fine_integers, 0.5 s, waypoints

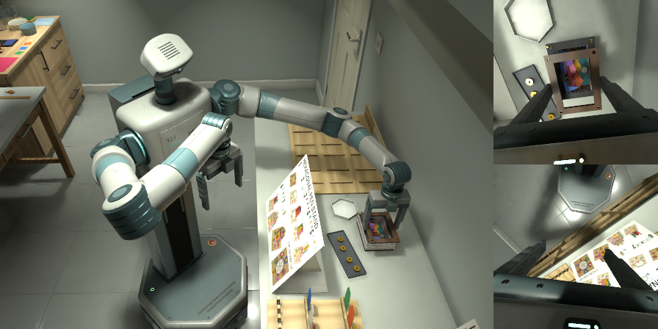R 359 -45 336, 0 0 -100, 0 100 0, 128. L 711 392 92, 0 0 -100, 70 72 0, 104. Base. Camera 1036 -586 1227, -54 52 -67, 71 71 -3
35924,-4468,33644,1,-31393,31,12800,71115,39202,9224,-11779,-29110,-9,10422,0,0,0

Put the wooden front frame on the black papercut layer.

35897,-4463,33655,0,-31393,10,12800,70337,39912,9229,-11775,-29108,-6,10034,1,0,-1
